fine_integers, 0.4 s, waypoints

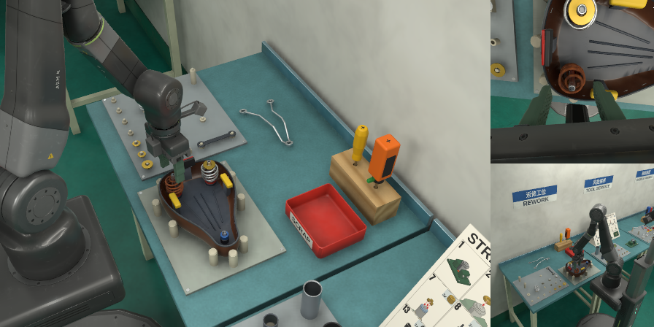R 365 96 121, -1 0 -100, 20 -98 0, 54. Base. Camera 145 -737 1002, 31 63 -72, 89 -45 -1
36484,9593,12120,31223,3196,-93,5390,0,0,0

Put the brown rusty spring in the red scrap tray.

36439,9678,8441,31232,3189,-78,5390,-12,-22,1
